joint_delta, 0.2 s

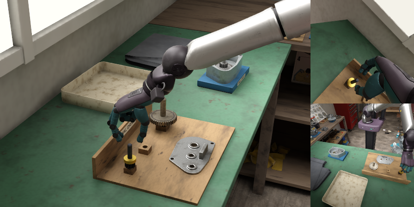R joints -79 64 -50 75 43 27 10, 509 491 115, 0 0 -100, 95 32 0, 36, tips 15 21 124, 23 72 125, 7 72 125, -10 40 66, -21 39 59. Torso joints 689. Camera -77 1358 770, 45 -76 -47, -86 -51 1

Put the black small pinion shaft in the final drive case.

R505511510499504487499491t500504500i500495500m500495500l501500500
